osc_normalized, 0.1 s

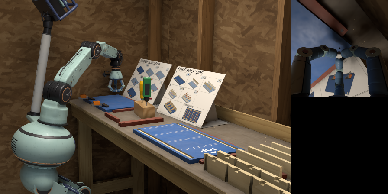R 483 397 44, 0 0 -100, 98 18 0, 10, tips 0 -14 132, 11 6 132, -11 6 132. Base. Camera -620 -2127 548, 46 87 -19, 88 -47 0

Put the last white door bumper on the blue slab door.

[0.002, -0.003, -0.005, 0.000, 0.000, 0.000, 1.00, 0.000, 0.000, 0.000, 0.000, 0.000, 0.000, 0.000, 0.000, 0.000, 0.000, 0.000, 0.000]
